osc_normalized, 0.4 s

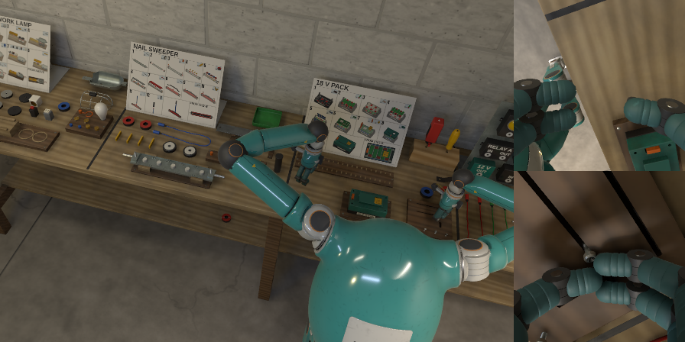R 414 -248 17, 0 1 -100, 83 -56 0, 0, tips 0 -7 129, 12 5 130, -12 4 130. L 343 282 173, 0 0 -100, 93 -37 0, 33, tips 0 26 129, 12 -24 131, -12 -24 131. Base. Camera -786 299 1485, 64 10 -76, 22 -97 6

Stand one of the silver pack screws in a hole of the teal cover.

[0.001, 0.047, 0.000, 0.000, 0.000, 0.000, 1.00, 0.000, 0.000, 0.000, 0.000, 0.000, 0.000, 0.000, 0.000, 0.000, 0.000, 0.000, 0.000, 0.000, 0.000, 0.000, 0.46, 0.000, 0.000, 0.000, 0.000, 0.000, 0.000, 0.000, 0.000, 0.000, 0.000, 0.000, 0.000]
